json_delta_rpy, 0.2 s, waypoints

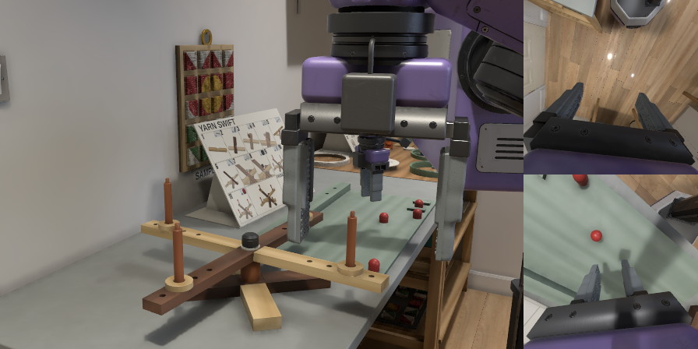R 167 -511 98, -4 -1 -100, -41 91 1, 39. L 260 500 354, 0 0 -100, -98 21 0, 94. Base. Camera 295 887 490, 11 -96 -24, -99 -11 0

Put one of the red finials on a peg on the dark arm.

{"right": {"position": {"x": -37.4, "y": -37.4, "z": -24.4}, "rotation": {"roll": 0.5, "pitch": -2.3, "yaw": -8.2}}, "left": {"position": {"x": 0.4, "y": 0.0, "z": -0.2}}}
